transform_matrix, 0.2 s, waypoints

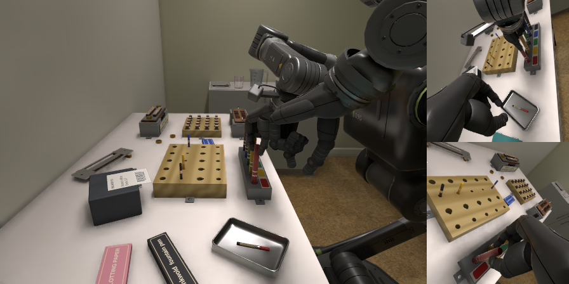R 411 60 141, 0 0 -100, 48 -88 0, 6, tips 14 32 124, 16 62 125, 6 45 63, -10 42 56, -22 42 51. L 387 299 223, 0 0 -100, -58 81 0, 5, tips 16 -32 124, 16 -62 125, 7 -43 75, -10 -40 66, -22 -39 60. Base. Camera 522 641 402, 1 -92 -39, -100 -1 1
right matrix: 0.880 0.475 0.001 0.411 0.475 -0.880 0.000 0.060 0.001 0.001 -1.000 0.141; gripper: 0.006; thumb: 0.014 0.032 0.124; index: 0.016 0.062 0.125; middle: 0.006 0.045 0.063; ring: -0.010 0.042 0.056; little: -0.022 0.042 0.051
left matrix: -0.814 -0.580 -0.002 0.387 -0.580 0.814 -0.002 0.299 0.002 0.000 -1.000 0.223; gripper: 0.005; thumb: 0.016 -0.032 0.124; index: 0.016 -0.062 0.125; middle: 0.007 -0.043 0.075; ring: -0.010 -0.040 0.066; little: -0.022 -0.039 0.060
base: 0.000 0.000 0.000

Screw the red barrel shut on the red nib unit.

right matrix: 0.542 0.840 -0.001 0.411 0.840 -0.542 -0.002 0.059 -0.002 0.000 -1.000 0.141; gripper: 0.009; thumb: 0.015 0.030 0.124; middle: 0.006 0.046 0.066; ring: -0.010 0.040 0.059; little: -0.021 0.040 0.053
left matrix: -0.814 -0.580 -0.002 0.386 -0.580 0.814 -0.001 0.299 0.002 0.000 -1.000 0.223; gripper: 0.006; middle: 0.007 -0.043 0.074; ring: -0.010 -0.041 0.066; little: -0.021 -0.040 0.059
